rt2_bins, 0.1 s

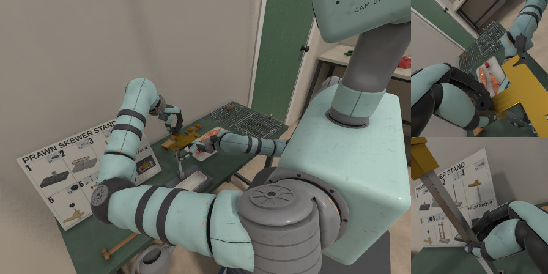R 458 -19 154, 20 93 -31, 98 -21 0, 7, tips 13 30 105, 21 50 105, 6 50 105. L 456 -13 299, -1 1 -100, 1 100 1, 20, tips 13 -23 105, 20 -55 106, 6 -56 105. Base. Camera 38 400 727, 44 -64 -63, -83 -56 -2

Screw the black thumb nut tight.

0 128 128 128 128 128 128 255 128 128 128 128 128 128 128 128 128 128 128 128 128 129 88 238 128 128 128 128 128 128 128 128 128 128 128 128
